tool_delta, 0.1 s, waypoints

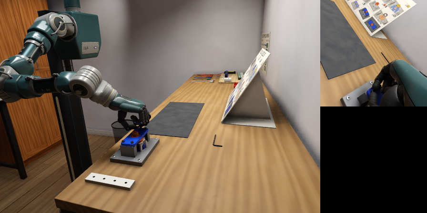R -84 266 617, 16 99 5, 96 -17 23, 0, tips 17 35 105, 18 57 108, 7 45 72, -9 41 64, -21 40 58. Base. Camera 318, -2 30 96, 100 6 0

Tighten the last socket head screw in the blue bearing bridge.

R500500500500500500499t491501500i509499499m500500499r500500499l499500499 B500500500
